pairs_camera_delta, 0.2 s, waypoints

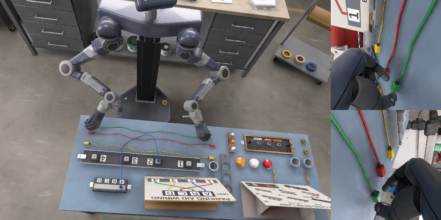R -459 87 1388, -78 26 57, -4 89 -46, 12, tips 16 28 124, 15 66 126, 7 44 74, -10 40 66, -21 40 59. L 259 161 1440, 63 39 67, 6 -89 45, 12, tips 15 -27 124, 15 -66 125, 6 -43 73, -10 -40 66, -21 -39 59. Base. Camera 1348, 11 -45 -89

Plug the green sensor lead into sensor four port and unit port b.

R: position x=-2 y=+5 z=+11 rotation rx=+0.1 ry=-0.2 rz=-0.4 grip=-1 thumb thumb_x=+0 thumb_y=+0 thumb_z=+0 index index_x=+0 index_y=+0 index_z=+0 middle middle_x=+0 middle_y=+0 middle_z=+0 ring ring_x=+0 ring_y=+0 ring_z=+0 little little_x=+0 little_y=+0 little_z=+0 | L: position x=-1 y=+5 z=+11 thumb thumb_x=+0 thumb_y=+0 thumb_z=+0 index index_x=+0 index_y=+0 index_z=+0 middle middle_x=+0 middle_y=+0 middle_z=-1 ring ring_x=+0 ring_y=+0 ring_z=+0 little little_x=+0 little_y=+0 little_z=+0
